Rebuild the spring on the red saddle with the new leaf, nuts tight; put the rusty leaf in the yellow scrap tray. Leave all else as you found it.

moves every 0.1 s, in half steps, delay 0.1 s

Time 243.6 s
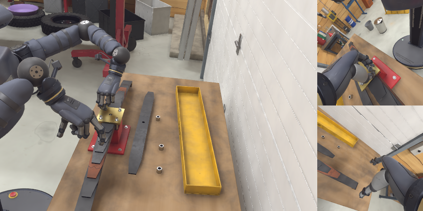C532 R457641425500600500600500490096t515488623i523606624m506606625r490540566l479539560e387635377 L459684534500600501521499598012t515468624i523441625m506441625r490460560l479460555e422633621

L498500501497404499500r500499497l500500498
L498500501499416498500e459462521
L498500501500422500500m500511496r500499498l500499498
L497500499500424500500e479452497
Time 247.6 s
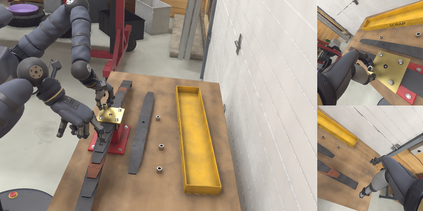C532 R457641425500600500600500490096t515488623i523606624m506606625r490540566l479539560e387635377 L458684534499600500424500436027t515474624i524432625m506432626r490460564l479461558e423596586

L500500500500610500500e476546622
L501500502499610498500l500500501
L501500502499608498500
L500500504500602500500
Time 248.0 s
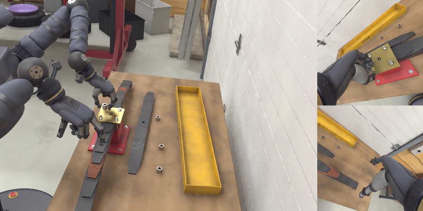C532 R458641425500600500600500490096t515488623i523606624m506606625r490540566l479539560e387635377 L458684534500600500401500511026t515474624i524432625m506432626r490460566l478461559e417607611

L501500502500592500500e464550574
L503500501498582501500
L503500501500576500500e486552543
L503500501500576500500e501572538
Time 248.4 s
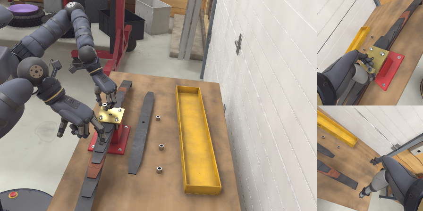C532 R457641425500600500600500490096t515488623i523606624m506606625r490540566l479539560e387635377 L458684534500600501426499567026t515474624i524432625m506432626r490460566l479461559e411617624

L503500501500576500500e513582529
L502500504500578500500e522580513
L501502502500586500500e533580499
L500500500500594500500e543568483
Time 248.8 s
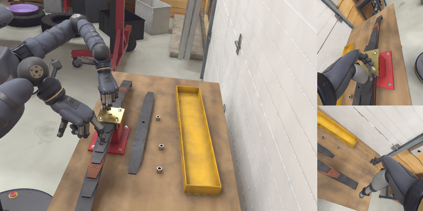C532 R457641425500600500600500490096t515488623i523606624m506606625r490540566l479539560e387635377 L458684535500600501475499597026t515474624i524432625m506432626r490460566l479461559e416634627

L500502500500600500500
L502500499500608500500
L501500497498612501500
L501500497498614501500e566510422
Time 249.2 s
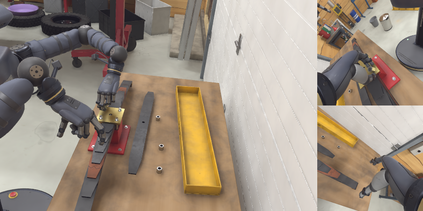C532 R457641425500600500600500490096t515488623i523606624m506606625r490540566l479539560e387635377 L458684534499600500558501582026t515474624i524432625m506432626r490460566l479461559e428642617

L501500497500614500500e560496416
L499500498501612497500e554486412
L499502498501612497500e544484415
L500500500502612499500e534470418
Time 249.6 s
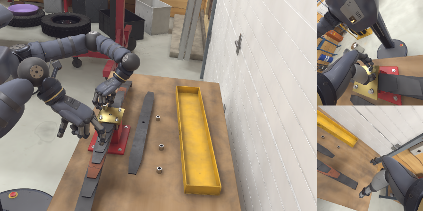C532 R457641425500600500600500490096t515488623i523606624m506606625r490540566l479539560e387635377 L458684534500600499597500524026t515474624i524432625m506432626r490460566l479461559e439641600

L502500499504598498500e520448429
L502498499504576498500e509442446
L501498502502546499500e502458468
hold
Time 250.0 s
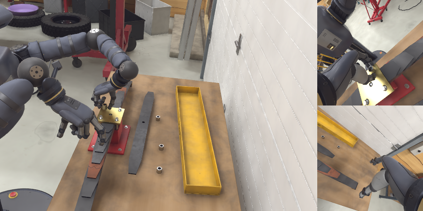C532 R457641425500600500600500490096t515488623i523606624m506606625r490540566l479539560e387635377 L459684534500600500595500468026t515474624i524432625m506432626r490460566l479461559e442631588

L499502503502504499500
hold
L500500500m500502499
L500498500499496498500t500496500i500504500m500506499
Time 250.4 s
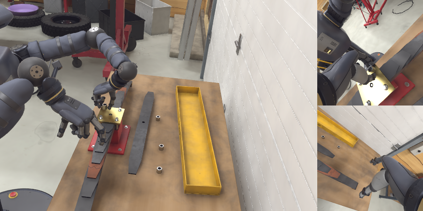C532 R457641425500600500600500490096t515488623i523606624m506606625r490540566l479539560e387635377 L459684534500600501594500466026t515474624i524432625m506432625r490460566l479461559e442631588

L500498500499492498500m500505500e497492504
L500500500500490500500t500496500i500504500m500504500e495486503
L500500500500488500500t500496500i500504500m500504500e496484500
L500500500500488500500i500504500m500505500
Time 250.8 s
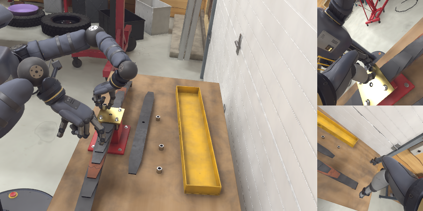C532 R457641425500600500600500490096t515488623i523606624m506606625r490540566l479539560e387635377 L459684534500600500596500473017t515470624i524437625m506438625r490460566l479461559e441628588

L500500500500488500500t500502500i500504500
L499502503500482500500t500497499i499501499m500501499
L501500502500470500500t501488497i499504499m500504498r500500498l500499498e493498517
L500500500498444501500t502480494i498506498m500507497r500500497l501500497
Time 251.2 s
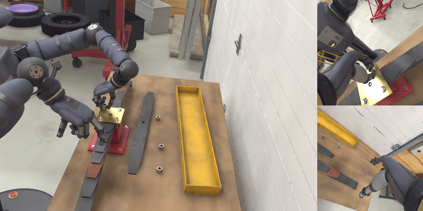C532 R457641425500600500600500490096t515488623i523606624m506606625r490540566l479539560e387635377 L459684534500600500599500487014t514469624i524439625m506440625r490460565l478461559e440628590

L501500502500412500500t503480493i499508497m500508496l501499497
L499500503500394500500t503480493i498509497m499510496r500500497l501499498
L496500502499388498500r500500497l501499498e454500586
L496498502497388499500l500500498
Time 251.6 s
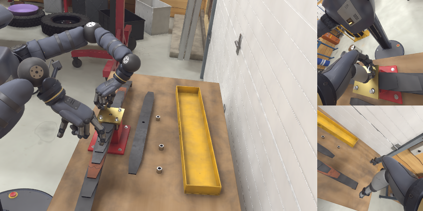C532 R458641425500600500600500490096t515488623i523606624m506606625r490540566l479539560e387635377 L459684534500600501583499555012t515467624i523439625m505441625r490460561l479460555e433629605

L496498502498388501500i499509497m500508496r500500497l500500498e436486582
L496500502500386500500
L496500500500386500500r500499497l500499498
L496498500499396498500e436466546
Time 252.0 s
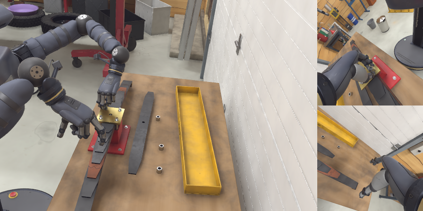C532 R457641425500600500600500490096t515488623i523606624m506606625r490540566l479539560e387635377 L459684535499600500506500600012t515467624i524440625m506441625r490459558l478459553e420626621

L496498500499410498500
L496500497499418498500r500499499l500499498
L496498497499426498500e465438493
L496498497500432500500
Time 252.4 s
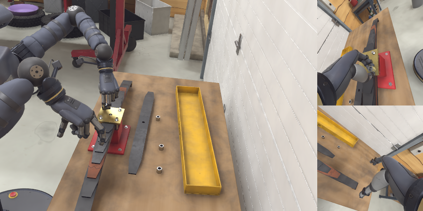C532 R457641425500600500600500490096t515488623i523606624m506606625r490540566l479539560e387635377 L459684535500600499455500589012t514467624i524440625m506441625r490458557l478458551e410616624

L496500497502436499500r499499499e480432470
L496500497502436499500e494458474
L496500497502434499500e512488483
L498500496502430499500e528508484
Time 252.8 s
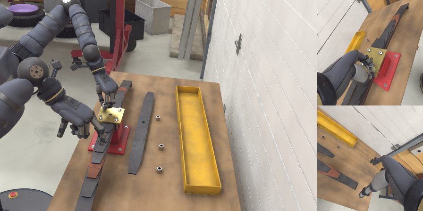C532 R457641425500600500600500490096t515488623i523606624m506606625r490540566l479539560e387635377 L458684535499600499419500559012t514467624i524440625m506440625r490458556l478458550e409607619

L498500496502424499500e541514475
L498500496502410499500
L500500496502396499500
L500498496504388498500
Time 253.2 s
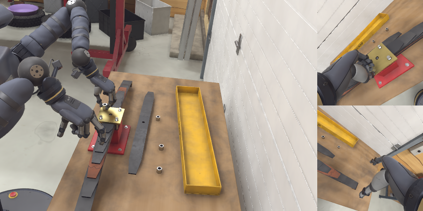C532 R457640425500600500600500490096t515488623i523606624m506606625r490540566l479539560e387635377 L458684535499600499400499498012t514467624i524440625m506441625r490457556l478458550e418605609

L500498496503386501500
L501500497503386501500e540470384
L501498497502386499500
L501498497504386498500
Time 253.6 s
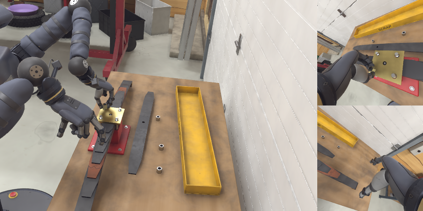C532 R457640425500600500600500490096t515488623i523606624m506606625r490540566l479539560e387635377 L458684534500600499434499425011t514467624i524439625m506441625r490457556l478458550e426599586

L501500497503394501500e519496419
L502498499503414501500
L502498499503438501500
L502500499501468502500
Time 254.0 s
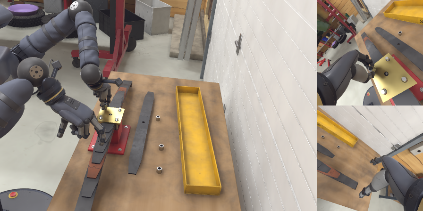C532 R457641425500600500600500490096t515488623i523606624m506606625r490540566l479539560e387635377 L458684534500600500492500400011t514467624i524439625m506441625r490457556l478458550e430600574

hold
hold
hold
L502498499500504500500t503487496i499507498m500506498
L500498500500510500500t501496499i500502499m500502499
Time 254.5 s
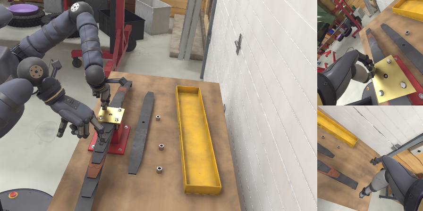C532 R457641425500600500600500490096t515488623i523606624m506606625r490540566l479539560e387635377 L458684534500600500496500400011t514466624i524439625m506441625r490457556l478458550e430600574

L500500500500518500500t500501500i500499500m500499500
L502500499500528500500t500502500i500498500m500498500
L500500500500544500500t500503500i500497500m500496500e488488515
L500500500500562500500t500505500i500496500m500495500
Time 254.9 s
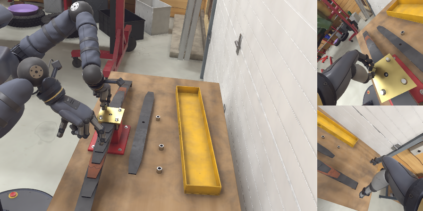C532 R457641425500600500600500490096t515488623i523606624m506606625r490540566l479539560e387635377 L458684534500600500480500402016t514468624i524437625m506439625r490457556l478458550e429599576

L499500503500584500500i499496500m500494500r500502503l500501501
L499498503500600500500r500502506l501502505
L499498503499608498500t501502500m501498500r500501505l501503505e469504590
L498500501499610498500r500500503l501501506
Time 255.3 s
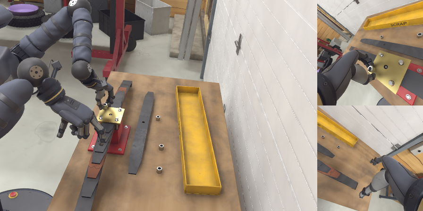C532 R457641425500600500600500490096t515488623i523606624m506606625r490540566l479539560e387635377 L458683534500600500425500434025t514473624i524432625m506432625r490460560l478460554e424599590

L498500501500612500500r500500502e462532611
L498500501500610500500r500500502e463560622
L499500503500604500500r500500502l500500502
L502502504500598500500r500500502
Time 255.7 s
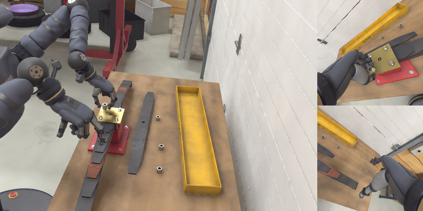C532 R457641425500600500600500490096t515488623i523606624m506606625r490540566l479539560e387635377 L458683534500600500400500508026t515474624i523432625m507432625r490459563l479460558e416609613

L501500502498592501500r500500502
L503500501498582501500
L503500501500578500500r500500501
L503500501500576500500e505564527
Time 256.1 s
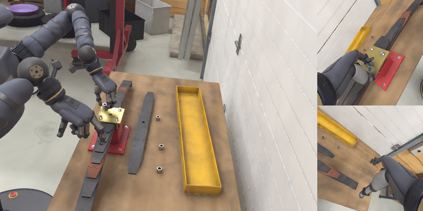C532 R457641425500600500600500490096t515488623i523606624m506606625r490540566l479539560e387635377 L458684534500600500425499567026t515474624i523432625m507432625r490459565l478461559e411619625

L503500501498576501500e517580520
L501502502500578500500e525580510
L501500502499588498500e535574494
L500500500500596500500
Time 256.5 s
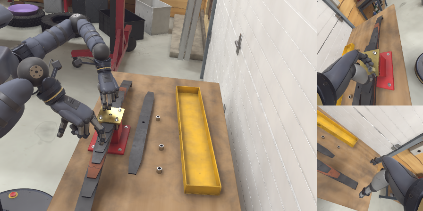C532 R457641425500600500600500490096t515488623i523606624m506606625r490540566l479539560e387635377 L458683534500600501473499596026t515474624i523432625m507432625r490459565l478461559e416636627

L500500500500604500500
L501500497500610500500
L501500497500612500500
L501500497500612500500
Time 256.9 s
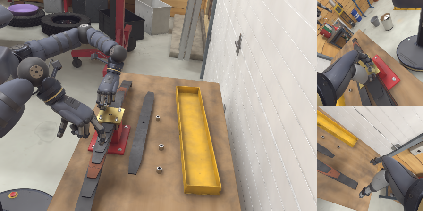C532 R457641425500600500600500490096t515488623i523606624m506606625r490540566l479539560e387635377 L458683535500600500547500588026t515474624i523432625m507432625r490459566l478461559e429641615

L502500499500596500500e551498427
L500500500500572500500e533486445
L500500500502542499500
L500500500502518499500
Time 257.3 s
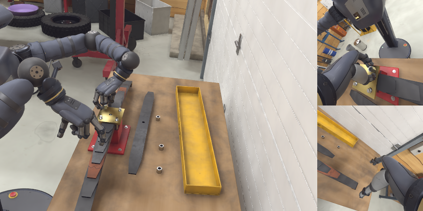C532 R458641425500600500600500490096t515488623i523606624m506606625r490540566l479539560e387635377 L459683534499600499590501544026t515474624i523432625m507432625r490459566l478461559e437641604

hold
hold
L500500500500494500500i500501500m500501500
L498500501500490500500t500497500i500505500m500504500
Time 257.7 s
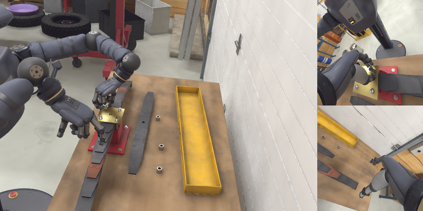C532 R457641425500600500600500490096t515488623i523606624m506606625r490540566l479539560e387635377 L459683534500600500591500541026t515474624i523432625m507432625r490459566l478461559e437641603

L498500501500488500500m500504500
L500500500500488500500t500497500i500505500m500505500
L500500500499488498500t500497500i500505500m500505500
L500500500500486500500i500505500m500505500
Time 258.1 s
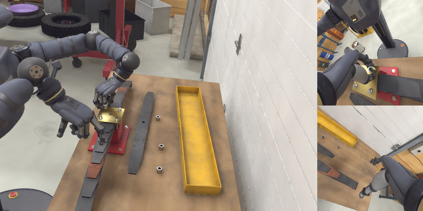C532 R457641425500600500600500490096t515488623i523606624m506606625r490540566l479539560e387635377 L459684534500600500587500549017t515471624i523438625m507438625r490459566l478461559e436641605

L500500500500476500500t500502500i500505500m500505500e488492517
L500500500500462500500t500498499i500502499m500501499
L499500503500432500500t501489497i499505498m499503498r500500498l501500498
L499500503500404500500t502482495i498508497m499507496r500500497e448498569
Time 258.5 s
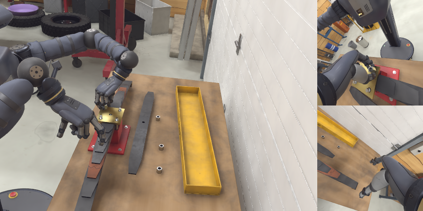C532 R457641425500600500600500490096t515488623i523606624m506606625r490540566l479539560e387635377 L458684534500600500574500567015t515471624i524441625m507440625r490459565l478461559e432640612

L499498503499392498500m499508496l501500497
L499498503499392498500t501484495i498509497m500510496r500500497e434482565
L500498500500398500500r500500497l501500498
L500498500500406500500l500500498e451468536
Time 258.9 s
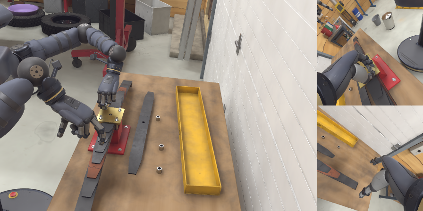C532 R457641425500600500600500490096t515488623i523606624m506606625r490540566l479539560e387635377 L458684534500600501507499600012t515467623i523441625m506440625r490460562l479461556e419637625

L498498501499412498500r500499497l500500498
L498498501499416498500
L498498501500416500500r500499497l500499498
L498498501500416500500e501466488
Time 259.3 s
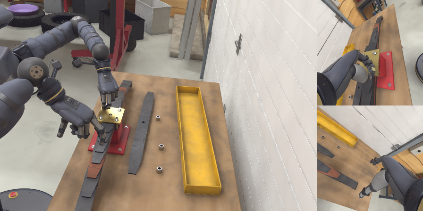C532 R457641425500600500600500490096t515488623i523606624m506606625r490540566l479539560e387635377 L458683534500600500446500584012t515468623i523442625m507440625r490459559l479460554e413631628

L498500501500414500500e511452474
L498500501501412502500m499510495r500499498l500499498
L498500501503404501500
L498500501503396501500e554444417
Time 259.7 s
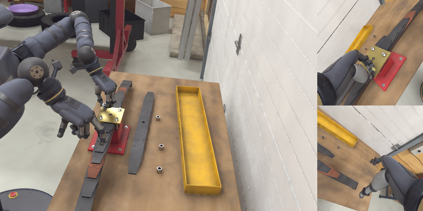C532 R458641425500600500600500490096t515488623i523606624m506606625r490540566l479539560e387635377 L458683534499600499404500527012t515467623i523441625m506440625r490458556l478459551e418622620

L497498499503390501500
L497498499503388501500e556450389
L497500499503388501500
L497498499503388501500e541476396
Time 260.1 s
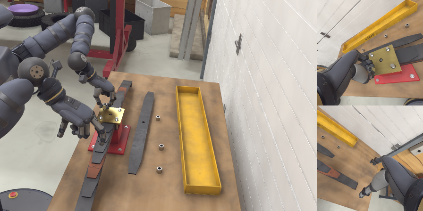C532 R458641425500600500600500490096t515488623i523606624m506606625r490540566l479539560e387635377 L459683534500600498409499459012t515467623i523442625m506440625r490458556l478459551e429612599

L497498499503388501500e527470399
L497500499504388503500e509454399
L497498499504388503500e500456408
L497498499503394501500e497470428
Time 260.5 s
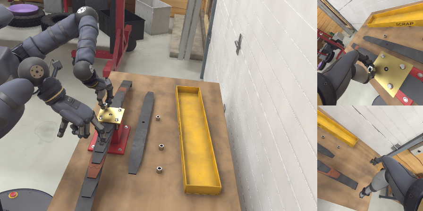C532 R458641425500600500600500490096t515488623i523606624m506606625r490540566l479539560e387635377 L459683534500600500477500403012t515467623i523441625m506440625r490458556l478459551e432605580

L497498499500414500500e501488453
L497498499500440500500e492482462
L499496498501470502500
L499492498501490502500e492488488
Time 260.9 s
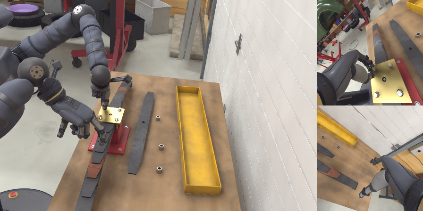C532 R458641425500600500600500490096t515488623i523606624m506606625r490540566l479539560e387635377 L459683534500600500523500403012t515468623i523441625m506440625r490458556l478459551e431601571

L499488498t500491497i499506497m500507497r500499500
L497484499t500489497m500508497
L497484499t500487496i499507497m500509496
L500488500t500488496i499505498m499507497
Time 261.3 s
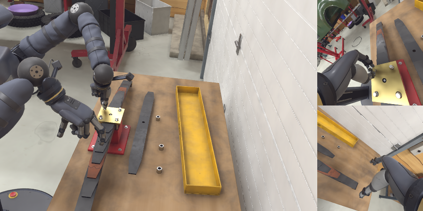C532 R457641425500600500600500490096t515488623i523606624m506606625r490540566l479539560e387635377 L458681534500600500524500403012t515469624i523442624m506441625r490457556l478459551e430600571

Lt500489497i499504499m499506498
hold
Lm500506497
Lt500490497m500507497
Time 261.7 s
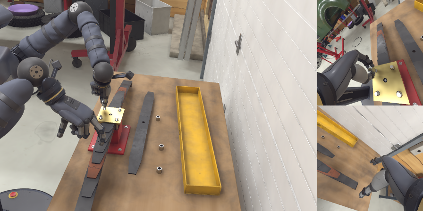C532 R457641425500600500600500490096t515488623i523606624m506606625r490540566l479539560e387635377 L459680534500600500524500403012t515468624i523442625m506440625r490457556l478459551e430599571

L501498502500506500500
L513494509500524500500t500493498i500503499m500505498
L530490519499546498500t500494498m500504498
L555494533499576498500t500495499i500502500
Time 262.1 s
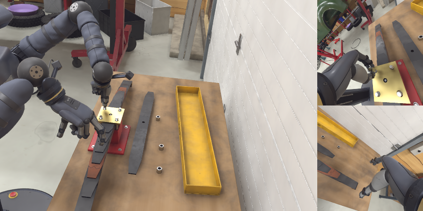C532 R457641425500600500600500490096t515488623i523606624m506606625r490540566l479539560e387635377 L461679535500600500512500401013t514469624i524442625m506440625r490457556l478459551e429599574

L575498547500600500500e485502573
L592500559500612500500e486524606
L602502565500614500500t500492498i499503499m500505498e491562637
L608512567499614498500e484582641
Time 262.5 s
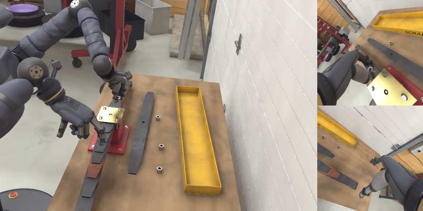C532 R457641425500600500600500490096t515488623i523606624m506606625r490540566l479539560e387635377 L477678545499600500443499418013t514469624i524442625m506440625r490457556l478459551e427605595

L608524567499612498500e474580621
L596540561501602497500e475572593
L585554553499590498500e484568566
L574558545499580498500e493564544
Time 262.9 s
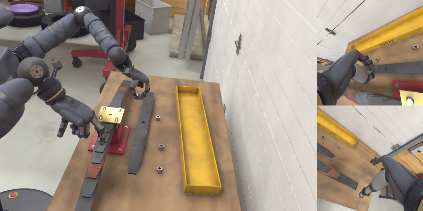C532 R457640425500600500600500490096t515488623i523606624m506606625r490540566l479539560e387635377 L498685558499600501402499480013t514469624i524442625m506440625r490457556l478459551e423620615

L566554541498570496500e502558526
L558550535498562496500
L555546533499558498500
L551548530499556498500e524582499
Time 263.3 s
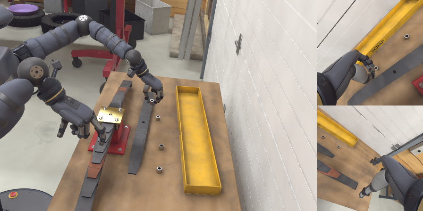C532 R457641425500600500600500490096t515488623i523606624m506606625r490540566l479539560e387635377 L512696566499600501405499530013t514469624i524442625m506440625r490457556l478459551e425632618

L548554527497558499500e528606493
Re497496499 L541562528499562498500m500505499e532608475
L535562525499556498500e537590459
L525558514499542498500
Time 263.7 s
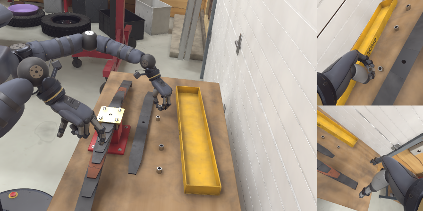C532 R457641425500600500600500490096t515488623i523606624m506606625r490540566l479539560e387635377 L521708572499600500426499567013t514469624i524442625m506440625r490457556l478459551e431653613

L514548506499524498500
L505530502501510497500
L501516502t500494499i500502500m500504498
Lt500495499i500501500r499500501l500500501
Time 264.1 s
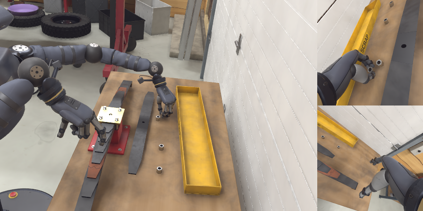C532 R458641425500600500600500490096t515488623i523606624m506606625r490540566l479539560e387636377 L524716574500600500437500578013t514469624i524442625m506440626r490457556l478459551e434659609

hold
Lr500501502l501500502
hold
Rt500506501i500490501m500493500 Lt500497499m500502499
